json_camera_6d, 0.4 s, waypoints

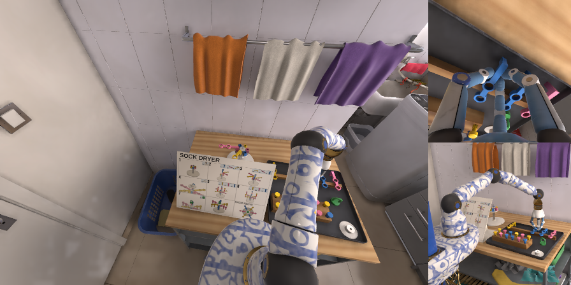R 543 167 873, 0 66 75, 98 15 -13, 12, tips 0 -20 147, 10 6 147, -9 6 147. Base. Camera 797, 0 -67 -74
{"arm": {"position": [0.543, 0.167, 0.873], "rotation": [0.200, -0.734, 0.649, 0.980, 0.151, -0.131], "gripper": 0.012, "thumb": [0.000, -0.020, 0.147], "index": [0.010, 0.006, 0.147], "middle": [-0.009, 0.006, 0.147]}, "base": [0.000, 0.000, 0.000]}

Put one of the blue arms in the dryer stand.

{"arm": {"position": [0.543, 0.167, 0.873], "rotation": [0.200, -0.734, 0.649, 0.980, 0.151, -0.131], "gripper": 0.000, "thumb": [0.000, -0.016, 0.145], "index": [0.005, 0.003, 0.145], "middle": [-0.006, 0.004, 0.145]}, "base": [0.000, 0.000, 0.000]}
